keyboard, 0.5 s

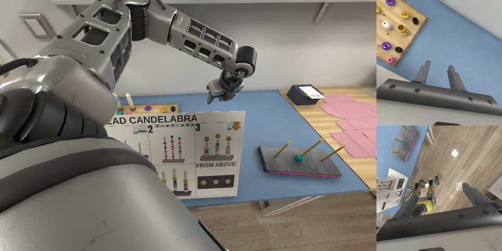R 437 -6 -76, 0 100 0, 72 0 -70, 110. L 109 336 448, -16 89 43, 94 0 35, 44. Base. Head 44 48. Camera 517, 0 74 67, 100 0 0

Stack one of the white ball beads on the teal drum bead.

L> a121 f14 s2 q19 l1
